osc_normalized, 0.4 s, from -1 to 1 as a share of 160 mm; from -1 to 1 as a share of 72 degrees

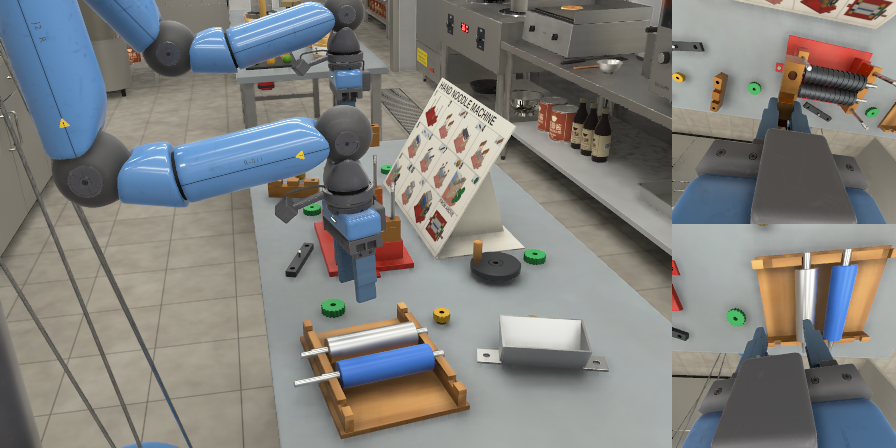R 437 -313 111, 6 0 -100, 0 -100 0, 52. L 597 89 205, 0 0 -100, -24 -97 0, 19. Base. Camera 103 -1089 600, 33 84 -42, 92 -38 -4

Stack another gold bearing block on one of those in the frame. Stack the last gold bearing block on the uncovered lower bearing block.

[0.022, -0.215, -0.096, 0.011, 0.039, -0.077, -0.11, 0.000, 0.000, 0.000, 0.000, 0.000, 0.000, 0.99, 0.000, 0.000, 0.000]
